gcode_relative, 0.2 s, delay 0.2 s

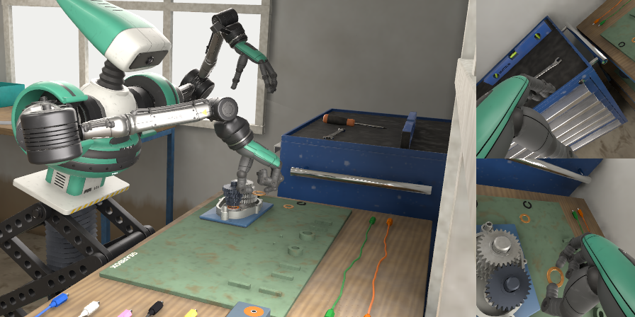R 578 -103 75, 0 0 -100, 73 68 0, 15, tips 17 25 107, 17 66 108, 6 44 67, -10 41 60, -22 41 54. L 379 330 266, 0 0 -100, -100 0 0, 96, tips 15 12 123, 21 -106 124, 4 -106 125, -13 -107 122, -28 -104 102. Base. Camera 962 -1169 422, -37 90 -23, 92 39 5

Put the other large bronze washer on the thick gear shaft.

T1 G91 G1 X-15.9 Y16.2 Z12.1 A0.1 B-0.2 C-6.4 S0.0
T1 M100 (thumb) 0.4 1.8 0.1
T1 M100 (middle) 0.0 1.0 -1.1
T1 M100 (ring) 0.1 1.0 -0.5
T1 M100 (little) -0.3 0.0 -1.0
